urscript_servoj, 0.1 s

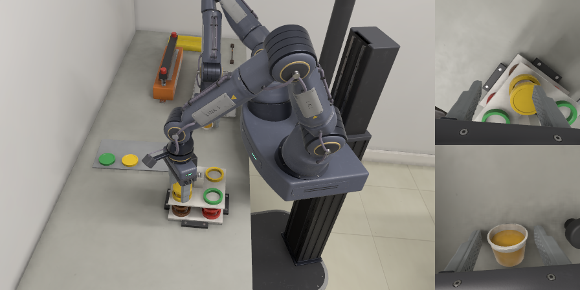R joints 51 47 34 142 -107 44 4, 258 -249 25, 0 0 -100, 97 -26 0, 68. L joints -7 33 -3 107 -27 45 39, 446 189 151, 0 0 -100, 26 -97 0, 66. Torso joints 573. Base. Camera 587 934 962, -23 -73 -65, -97 24 8
servoj([0.8982, 0.8240, 0.5980, 2.4724, -1.8633, 0.7655, 0.0722]) # right
rq_move(98) # right
servoj([-0.1166, 0.5775, -0.0548, 1.8673, -0.4627, 0.7772, 0.6781]) # left
rq_move(102) # left
set_torso([0.573])
set_base([0.000, 0.000, 0.0000])

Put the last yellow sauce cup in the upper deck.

servoj([0.8958, 0.8388, 0.5931, 2.4694, -1.8809, 0.7724, 0.0865]) # right
set_base([0.000, 0.000, 0.0001])
